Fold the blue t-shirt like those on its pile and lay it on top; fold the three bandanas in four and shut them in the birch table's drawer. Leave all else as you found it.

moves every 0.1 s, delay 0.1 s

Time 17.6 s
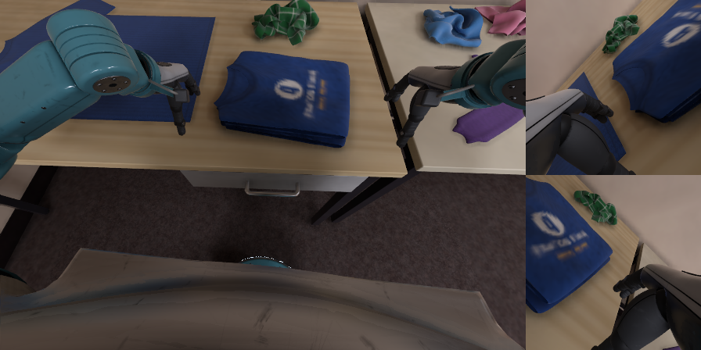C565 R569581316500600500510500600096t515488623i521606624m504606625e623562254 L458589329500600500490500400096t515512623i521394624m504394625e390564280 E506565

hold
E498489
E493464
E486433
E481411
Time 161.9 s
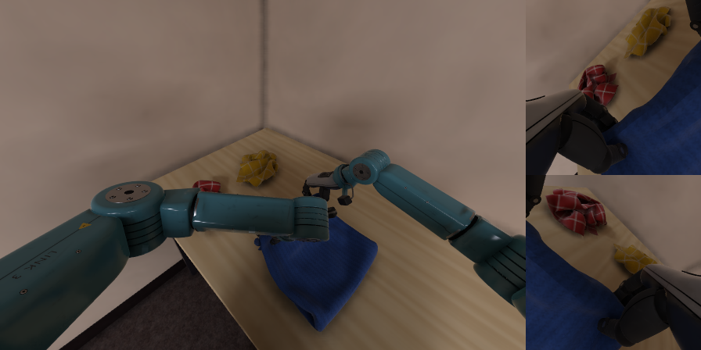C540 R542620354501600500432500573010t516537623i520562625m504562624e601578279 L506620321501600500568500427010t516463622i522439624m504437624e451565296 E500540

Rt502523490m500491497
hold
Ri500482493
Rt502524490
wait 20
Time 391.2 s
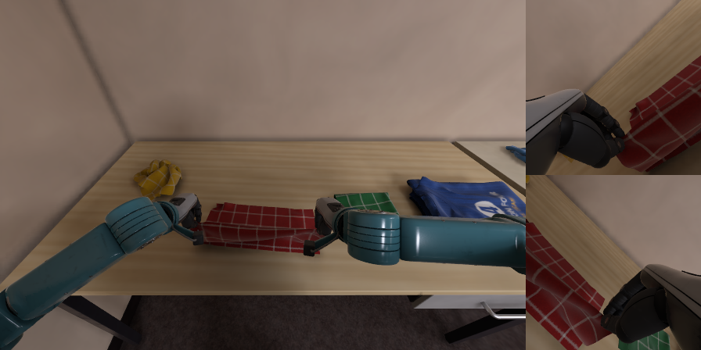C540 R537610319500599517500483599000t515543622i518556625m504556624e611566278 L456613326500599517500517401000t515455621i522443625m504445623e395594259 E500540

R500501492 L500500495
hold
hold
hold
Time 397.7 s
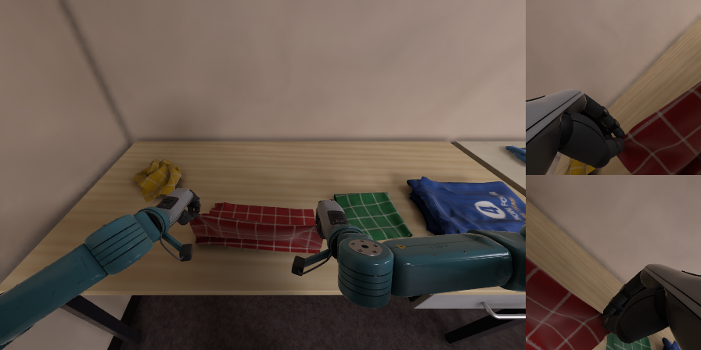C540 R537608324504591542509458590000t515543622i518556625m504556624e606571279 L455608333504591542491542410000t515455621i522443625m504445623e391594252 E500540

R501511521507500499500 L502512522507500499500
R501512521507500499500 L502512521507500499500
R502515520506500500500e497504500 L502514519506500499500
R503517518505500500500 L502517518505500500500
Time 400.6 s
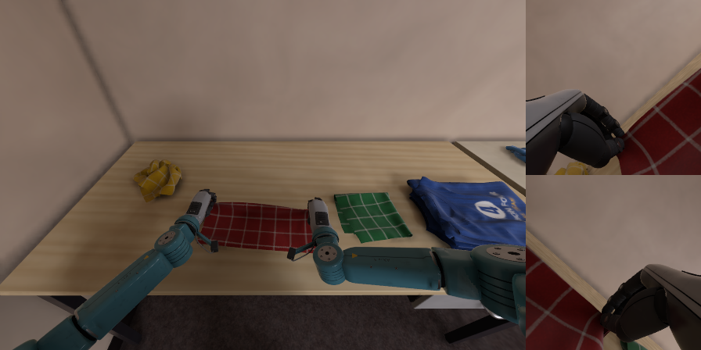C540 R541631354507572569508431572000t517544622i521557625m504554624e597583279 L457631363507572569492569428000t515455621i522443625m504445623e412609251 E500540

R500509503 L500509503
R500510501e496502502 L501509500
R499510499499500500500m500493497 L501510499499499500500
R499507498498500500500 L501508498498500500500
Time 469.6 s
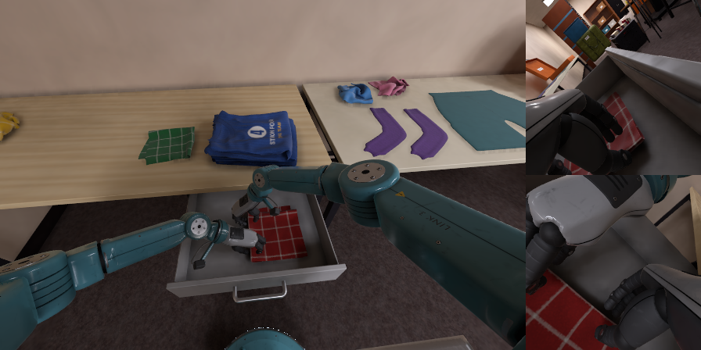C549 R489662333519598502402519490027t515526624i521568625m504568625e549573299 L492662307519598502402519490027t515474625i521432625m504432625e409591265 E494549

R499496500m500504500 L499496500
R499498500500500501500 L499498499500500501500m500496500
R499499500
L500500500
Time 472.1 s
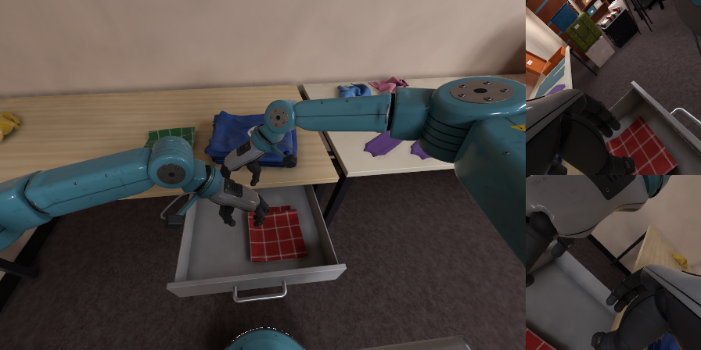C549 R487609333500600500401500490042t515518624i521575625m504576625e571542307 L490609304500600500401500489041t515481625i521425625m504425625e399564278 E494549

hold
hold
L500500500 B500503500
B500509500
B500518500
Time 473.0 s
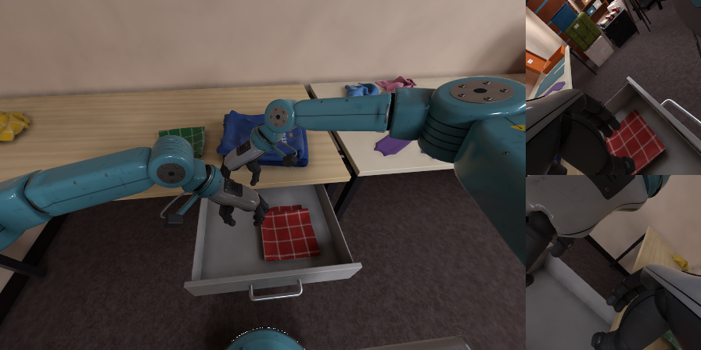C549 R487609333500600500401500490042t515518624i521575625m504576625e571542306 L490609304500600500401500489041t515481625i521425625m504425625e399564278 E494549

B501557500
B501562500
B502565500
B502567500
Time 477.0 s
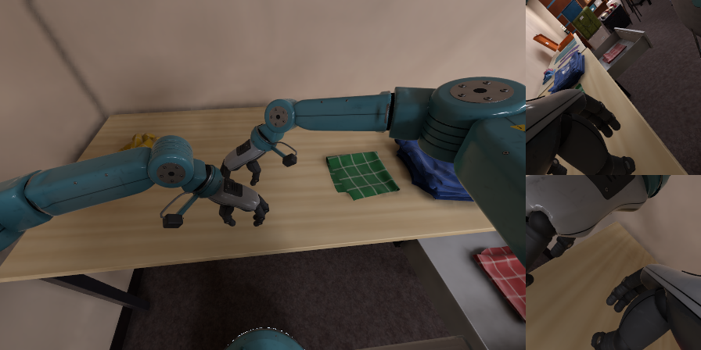C549 R487609333500600500401500490042t515518624i521575625m504576625e571542307 L490609304500600500401500490041t515481625i521425625m504425625e399564278 E494549

hold
L494500503500497500500
L486499506500493499500
L478499510501488499500
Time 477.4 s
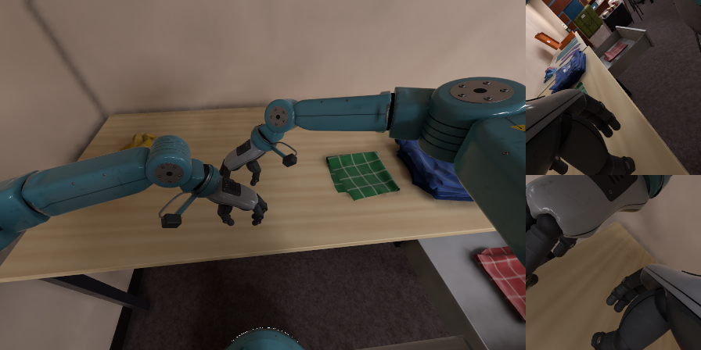C549 R487609333500600500401500490042t515518624i521575625m504576625e571542306 L487609305501600500401501485041t515481625i521425625m504425625e397564276 E494549

L473499512501485499500
L470498513501483499500
L469498514501483498500m500501500
L469499514501484498500
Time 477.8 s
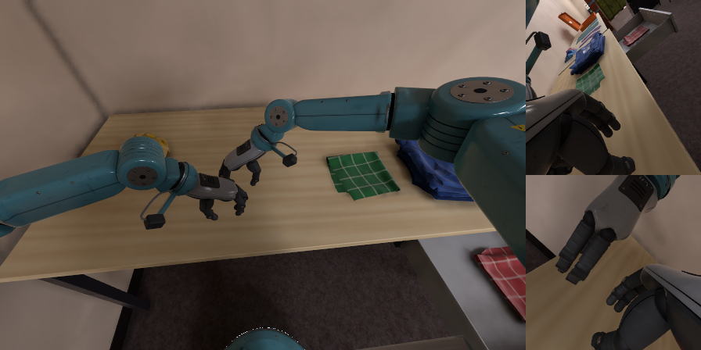C549 R487609333500600500401500490042t515518624i521575625m504576625e571542307 L475608311503600502407503463041t515481625i521425625m504425625e388562269 E494549

L469499514500484499500
L470499514500483499500
L469499515501483499500t500499500i500501500
L468500516501483499500
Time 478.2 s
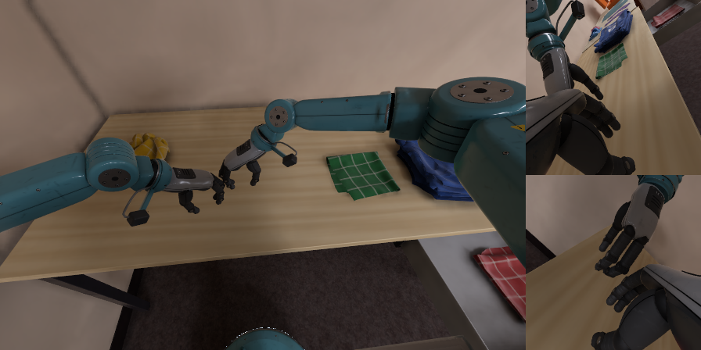C549 R487609333500600500401500490042t515518624i521575625m504576625e571542307 L462608317504600503419505442041t515481625i521425625m504426625e381561261 E494549

L468501517501483499500
L468501518502483500500
L467501518502484500500
L467501519501484499500e493494490
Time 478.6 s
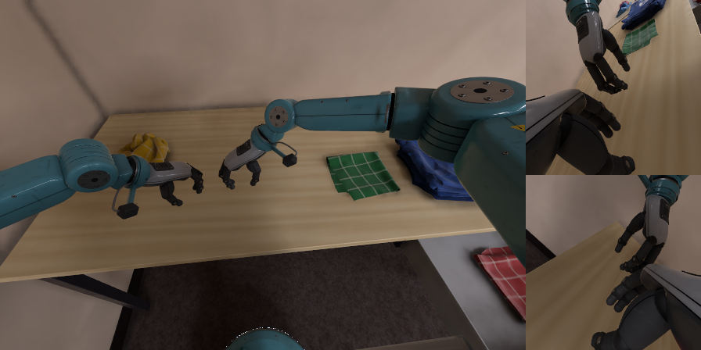C549 R487609333500600500401500490042t515518624i521575625m504576625e571542307 L449608324504600506436507424040t515481625i521426625m504426625e377560255 E494549

L468501519501483499500
L468501519501483500500
L468501518501483500500t500499500
L467501518502483500500i500501500m500501500
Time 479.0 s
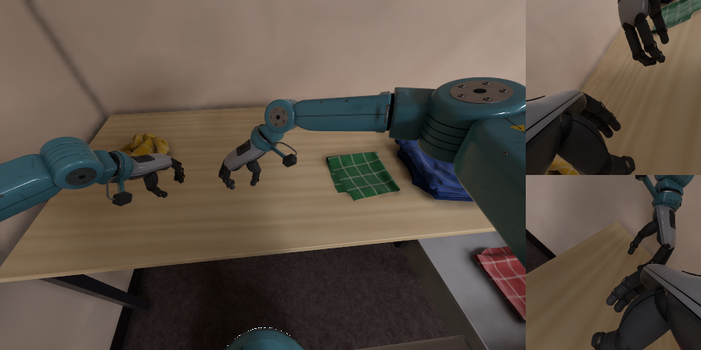C549 R487609333500600500401500490042t515518624i521575625m504576625e571542307 L433609333504600508459509409039t515480625i521426625m504426625e375559252 E494549

L467502518502484500500
L467503519501484500500
L467505520500483499500t500499500
L467506520500483500500
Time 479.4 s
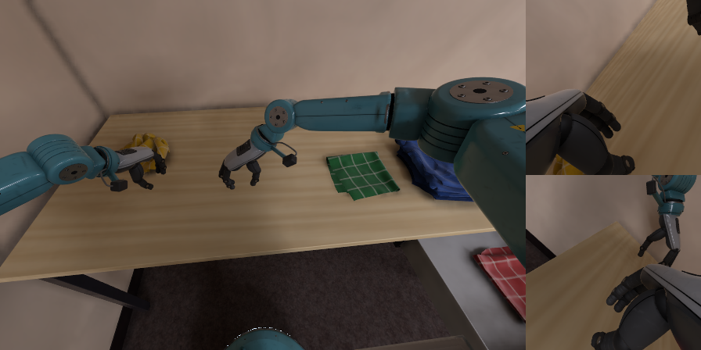C549 R487609333500600500401500490042t515518624i521575625m504576625e571542307 L419610341502599510482510402038t515480625i521427625m504427625e375559251 E494549

L467507520500483500500
L466507520501483501500
L466507520501483501500t500499500
L467507520500484501500i500501500m500501500
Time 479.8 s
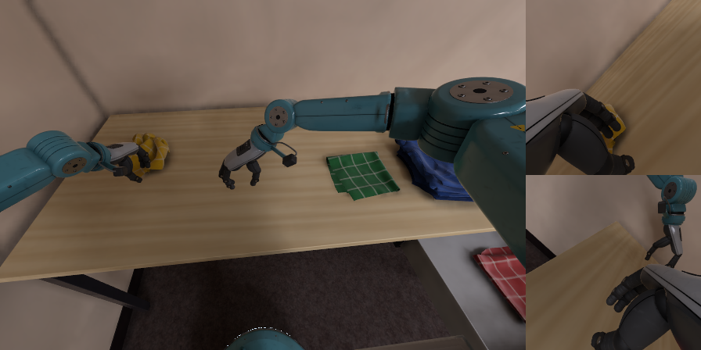C549 R487609333500600500401500490042t515518624i521575625m504576625e571542307 L407613349500599510503510401037t515479625i521427625m504427625e377561253 E494549

L468506519500484500500e506501511
L473505516501487500500
L480504512501490501500
L490502507
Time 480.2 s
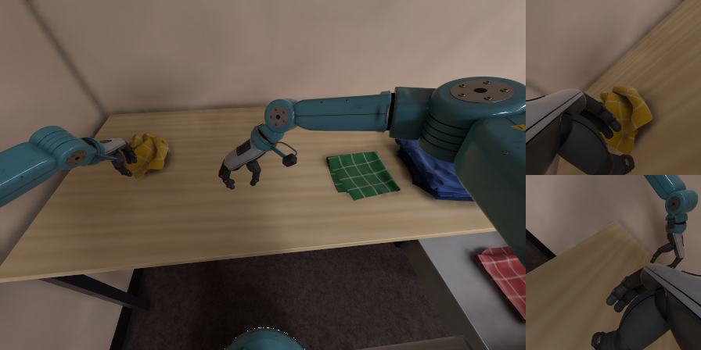C549 R487609333500600500401500490042t515518624i521575625m504576625e572542306 L395615355498599510522510403036t515479625i521428625m504428625e380562257 E494549

L497500502500498500500
hold
hold
L500500500
L499502501
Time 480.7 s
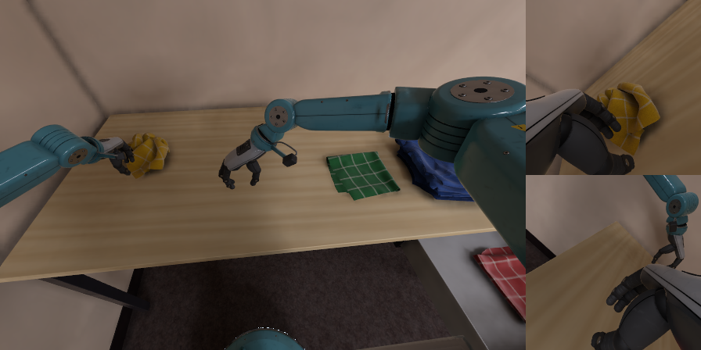C549 R487609333500600500401500490042t515518624i521575625m504576625e571542307 L395615356498599510524510403036t515479625i521428625m504428625e380562258 E494549

L498504504500501500500
L496507507499503500500
L494510509499504500500
L493512511499504500500i500501500m500501500
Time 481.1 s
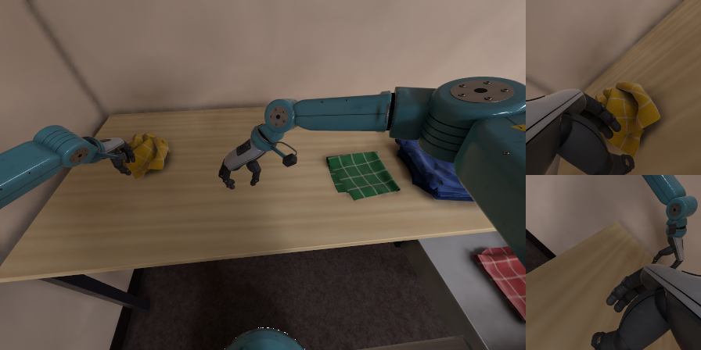C549 R487609333500600500401500490042t515518624i521575625m504576625e571542307 L392618359498600509520509402036t515479625i521428625m504428625e381563260 E494549

L493513512498504500500
L492513512498504500500t500499500
L492513512499504500500
L492513511499504500500m500501500
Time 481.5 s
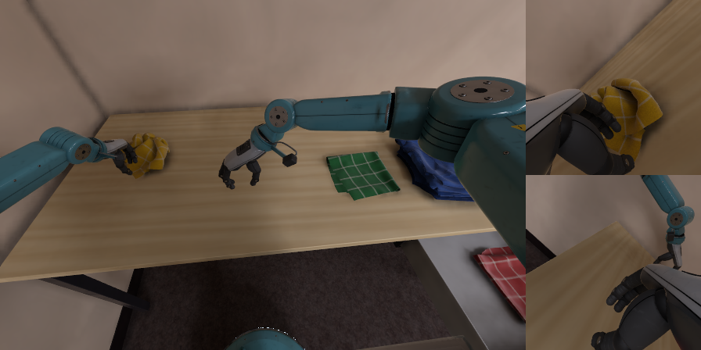C549 R487609333500600500401500490042t515518624i521575625m504576625e571542306 L390623363499600507515507401034t515478625i521429625m504428625e386565265 E494549

L493512511499504500500
L494513511499503500500
L494514511499502500500
L495516509498501500500
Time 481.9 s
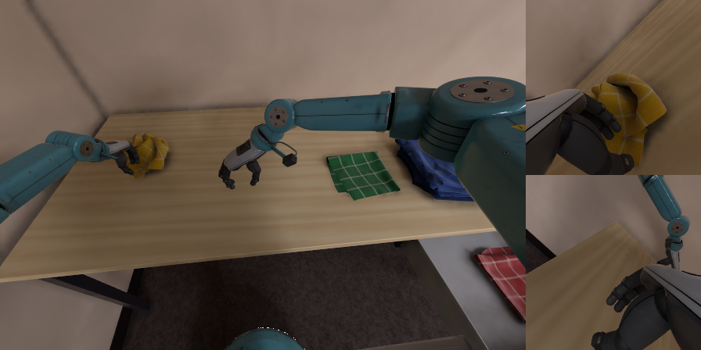C549 R487609333500600500401500490042t515518624i521575625m504576625e571542307 L387629368499600505510505401034t515478625i521429625m504429625e393566271 E494549

L497517506
L498516503
L499513501
L500508501
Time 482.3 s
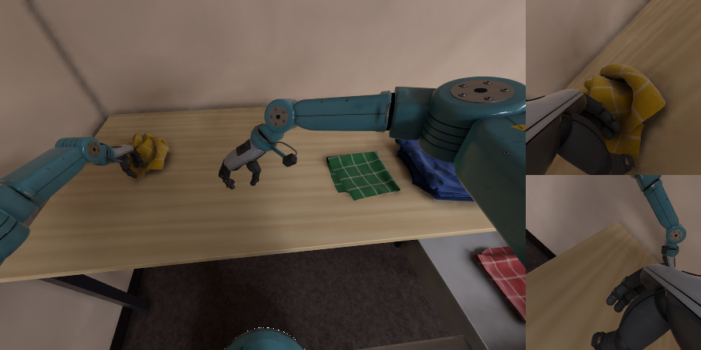C549 R487609333500600500401500490042t515518624i521575625m504576625e571542307 L386635369500600503510503401034t515478625i521429625m504429625e399569276 E494549

L500504500
hold
Lt500499500
L500504499499500500500m500499500
hold
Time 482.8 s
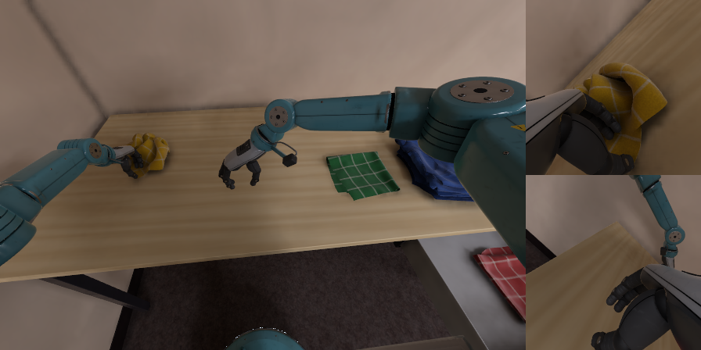C549 R487609333500600500401500490042t515518624i521575625m504576625e571542307 L386635370499600504510504401034t515478625i521429625m504430625e400569276 E494549

hold
Lt500497499i500502500m500502500
Lt501494499m500501500
Lt501489498i500506499m500503499
Lt501486497i499508498m500504499
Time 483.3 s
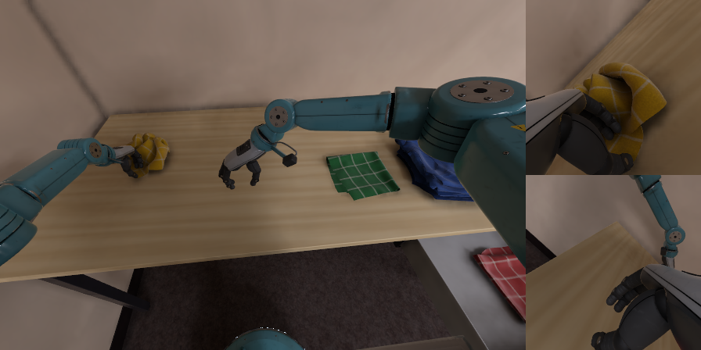C549 R487609333500600500401500490042t515518624i521575625m504576625e571542307 L386635370500600504510504401027t515473624i521431625m504431625e400569276 E494549

Lt501487497i499509498m500505499
Lt501488497i500509498m500505499
Lt501490497i500509498m500505499
Lm500504499
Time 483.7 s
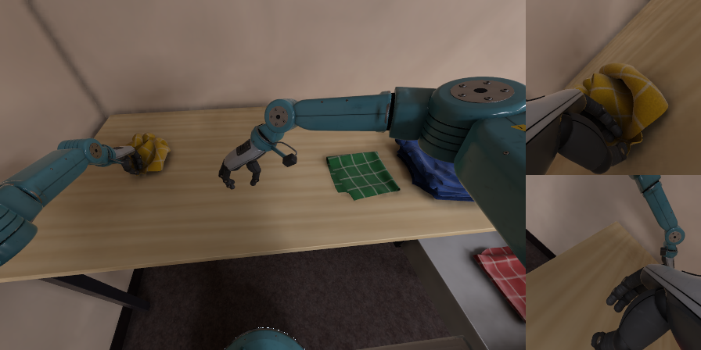C549 R487609333500600500401500490042t515518624i521575625m504576625e571542307 L386636370500600504510504401006t516459621i521440623m504436624e400569276 E494549

Lt500495499i500506499m500504500
hold
Lt500495499i500505499m500504500
Li500505499
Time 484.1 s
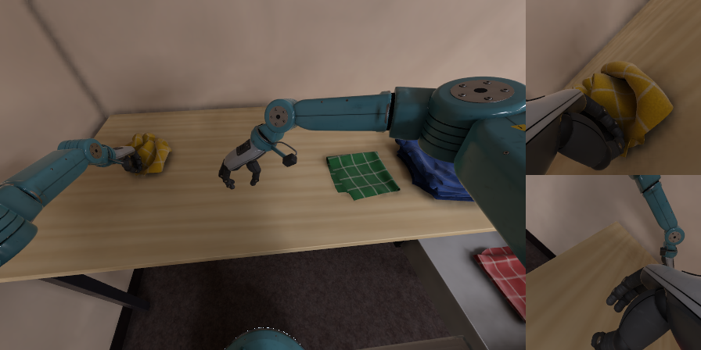C549 R487609333500600500401500490042t515518624i521575625m504576625e571542307 L386636370500600503510504401000t517454620i521445622m504441623e400569276 E494549

Lt501493498i499506499m500504500
hold
Lt501490496i499509497m500504499
Lt502489496i500510497m500504499
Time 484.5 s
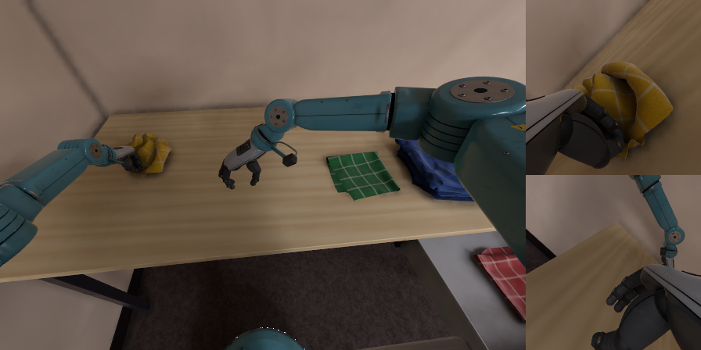C549 R487609333500600500401500490042t515518624i521575625m504576625e571542307 L386636370500600504510504401000t516454620i520445623m504445623e400569276 E494549

Lt502487495i500511496m500504499
Lt503486494i500512495m500504499
Lt503485493i499514495m500504499
Lt503485493
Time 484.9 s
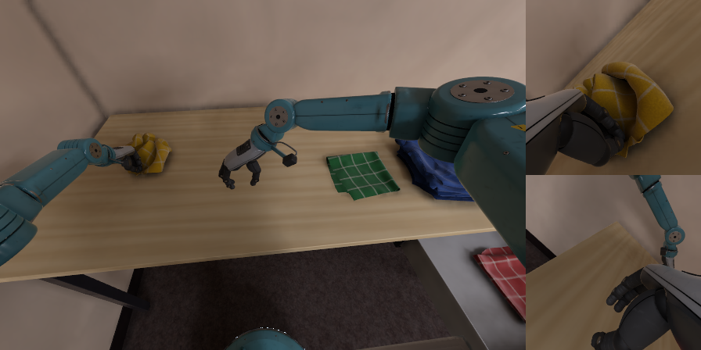C549 R487609333500600500401500490042t515518624i521575625m504576625e571542307 L386636370500600504510504401000t515452620i522446624m504448623e400569276 E494549

Li498514494m500503499
Lt503484492i498514493m500504498
Li499515493
hold
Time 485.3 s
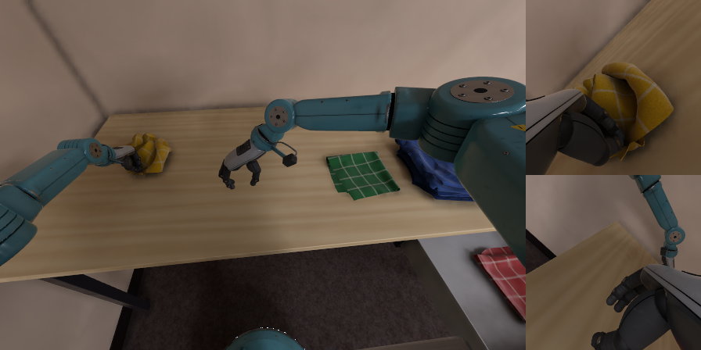C549 R487609333500600500401500490042t515518624i521575625m504576625e571542307 L386636370500600504510504401000t514452621i520446624m504449623e400569276 E494549

hold
Lt500506504i498501501m500500503
hold
Lt500504503i498502501m500502502
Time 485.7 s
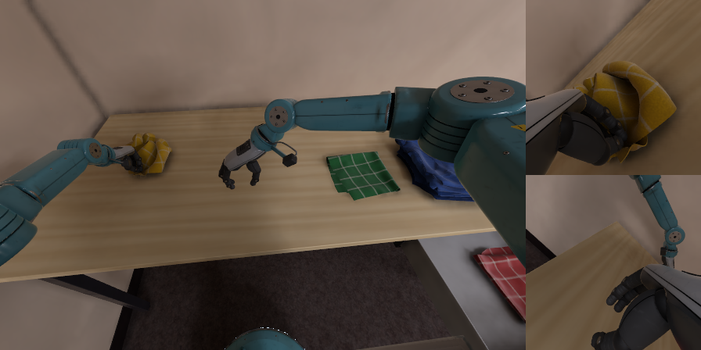C549 R487609333500600500401500490042t515518624i521575625m504576625e571542307 L386635370500600504510504401000t515455622i523448625m504449624e400569276 E494549

Lt501498501i499503500m500504500
Lt501496500i500504500
Li500504499
Lt501494498i499504499m501503499
